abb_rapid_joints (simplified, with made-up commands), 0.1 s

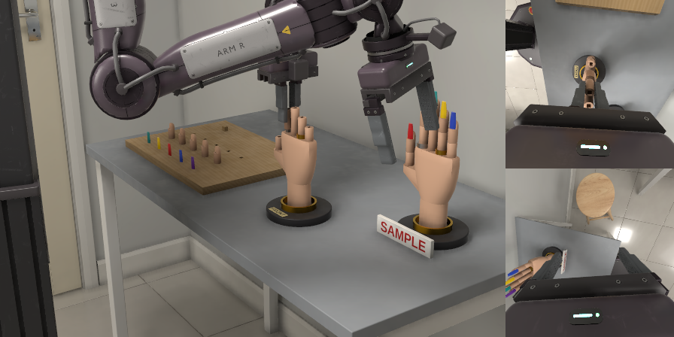R joints -3 2 17 114 13 -97 30, 449 -367 1024, 23 -8 -97, -85 -51 -16, 110. L joints 75 22 -105 90 -69 -14 81, 428 66 948, 0 0 -100, 97 25 0, 16. Torso joints 914. Base. Camera -64 -1261 1346, 28 90 -34, 95 -31 -2
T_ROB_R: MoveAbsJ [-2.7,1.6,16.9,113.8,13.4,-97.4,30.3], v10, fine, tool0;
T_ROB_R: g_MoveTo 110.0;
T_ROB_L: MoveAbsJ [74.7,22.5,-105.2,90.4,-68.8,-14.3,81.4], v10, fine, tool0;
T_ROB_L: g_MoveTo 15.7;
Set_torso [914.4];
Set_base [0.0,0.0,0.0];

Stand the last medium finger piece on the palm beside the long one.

T_ROB_L: MoveAbsJ [74.1,22.1,-105.5,89.5,-68.1,-14.5,80.7], v40, fine, tool0;
T_ROB_L: g_MoveTo 0.0;
